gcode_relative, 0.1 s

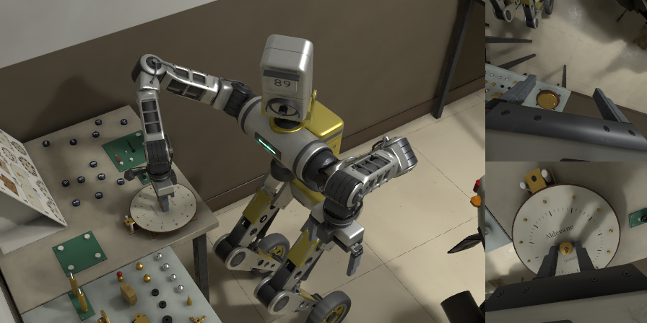R 415 -114 47, 0 0 -100, -28 -96 0, 33. L 325 466 334, 0 0 -100, 0 100 0, 110. Base. Camera 1021 1009 1469, -45 -55 -70, -78 62 1

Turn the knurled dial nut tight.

T1 G91 G1 X0.0 Y0.0 Z0.0 A0.0 B0.0 C12.2 S33.4
